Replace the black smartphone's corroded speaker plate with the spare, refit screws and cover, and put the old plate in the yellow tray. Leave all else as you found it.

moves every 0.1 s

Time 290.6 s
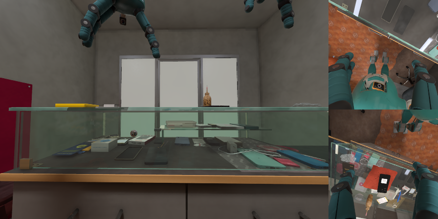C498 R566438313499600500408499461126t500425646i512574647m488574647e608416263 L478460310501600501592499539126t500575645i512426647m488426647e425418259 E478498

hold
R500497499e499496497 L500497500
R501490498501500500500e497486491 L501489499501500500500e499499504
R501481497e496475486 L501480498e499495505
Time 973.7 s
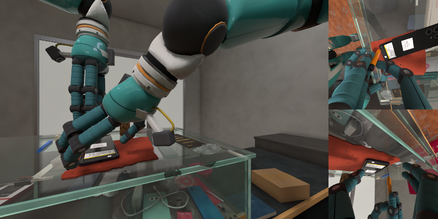C500 R471516299436570533455500411085t500448645i512551647m488551647e574445304 L463499308502600498477502597006t500493635i512472657m488467658e416448250 E478500

L494499502501450500500
L493500500500449500500
L493500499500449500500
L494500498500449500500
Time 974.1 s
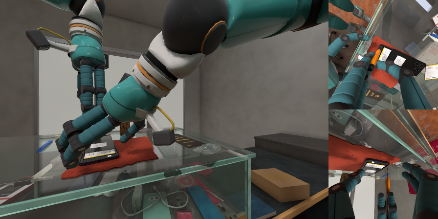C500 R471515299436570533455500411085t500448645i512551647m488551647e574445304 L460499308503600500416502554006t500492634i512472657m488467658e414444247 E478500

L495500497500453501500
L497501498500471501500
L500502499500489500500
L500502500
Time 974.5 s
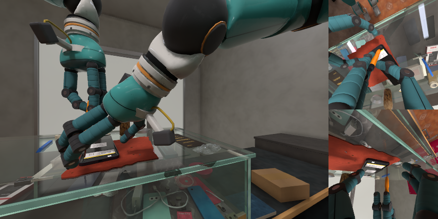C500 R471516299436570533455500411085t500448645i512551647m488551647e574445304 L458499308502600502401502512006t500492634i512472657m488467658e413442246 E478500

hold
hold
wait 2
L499501501
L499503501
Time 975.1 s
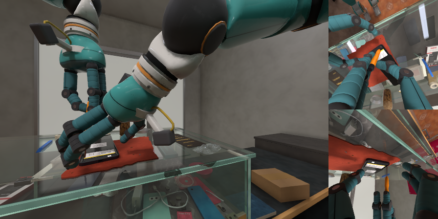C500 R471516299436570533455500411085t500448645i512551647m488551647e573445304 L458500308502600502401502512006t500493635i512472657m488467658e413442246 E478500

L499504500
L500503500
L500502500
L500502500
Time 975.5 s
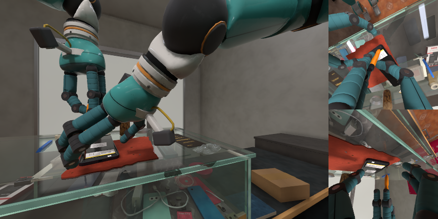C500 R471515299436570533455500411085t500448645i512551647m488551647e573445304 L458501308502600501401502512005t500492634i512472657m488467658e413443246 E478500

L500503500
Lt500503498
L500503500t500507499
Lt500511501
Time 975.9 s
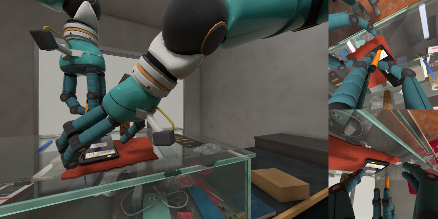C500 R471516299436570532455500411085t500448645i512551647m488551647e573445304 L458501308502600501401502512009t500498633i512476657m488467658e413443246 E478500

Lt500510500
Lt500506499
Lt500498496
hold
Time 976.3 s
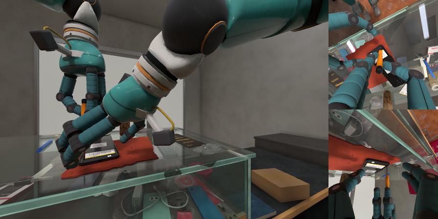C500 R471516299436570533455500411085t500448645i512551647m488551647e573445304 L458502308502600501401502512012t500504632i512481657m488467658e413443246 E478500

Lm500489499
hold
Lm500489498
hold
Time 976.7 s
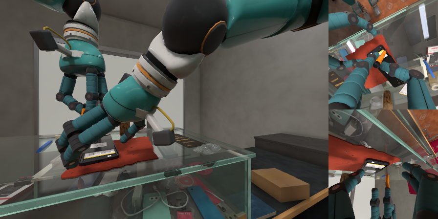C500 R471515299436570533455500411085t500448645i512551647m488551647e574445304 L458502308502600501401502512014t500501630i512483656m488457657e413443246 E478500

Lm500500499
Lt500500499m500506499
Lt500500498m500508499
Lt500500497m500508499
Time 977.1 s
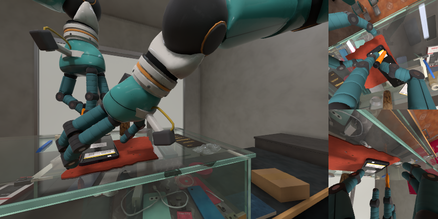C500 R471515299436570533455500411085t500448645i512551647m488551647e574445304 L458502308502600501401502512011t500501629i512483656m488463655e413443246 E478500

Lt500500497m500508498
Lt500500497m500508498
Lt500500497m500508498
Lm500508497
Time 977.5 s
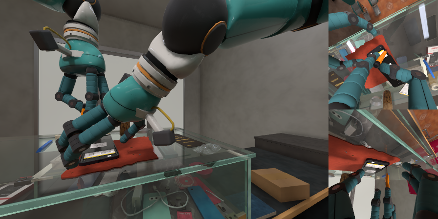C500 R471515299436570533455500411085t500448645i512551647m488551647e574445304 L458502308502600501401502512006t500501625i512483656m488473653e413443246 E478500

Lm500508497
R500500500501500501500t500505500i500496500m500497500 Lt500500499m500507496
R496499501503502505500t500512494i500488493m500489494 Lm500507496
R491498502504504509500t500512492i500488492m500489493 Lm500506496
